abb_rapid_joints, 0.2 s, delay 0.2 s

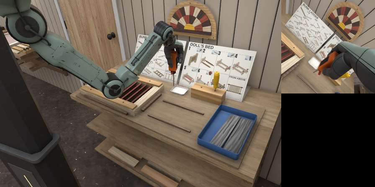R joints 39 29 99 21 -94 -29, 617 -325 1100, 4 -3 -100, 100 -6 4, 36, tips 19 30 148, 26 84 150, 5 86 150, -16 77 146. Torso joints 766. Camera -413 -659 1642, 73 40 -56, 41 -91 -12
MoveAbsJ [39.1,29.0,99.5,20.6,-93.8,-28.6], vmax, fine, tool0;
g_MoveTo 35.5;
Set_thumb [18.8,30.3,148.1];
Set_index [26.3,84.3,150.3];
Set_middle [4.6,85.5,149.7];
Set_ring [-15.8,77.1,145.6];
Set_torso [765.9];

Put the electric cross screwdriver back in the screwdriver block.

MoveAbsJ [41.0,40.7,78.0,16.3,-82.3,-26.7], vmax, fine, tool0;
g_MoveTo 20.4;
Set_thumb [20.9,68.2,133.3];
Set_index [27.0,58.2,142.4];
Set_middle [5.1,69.4,144.6];
Set_ring [-15.8,77.6,145.7];
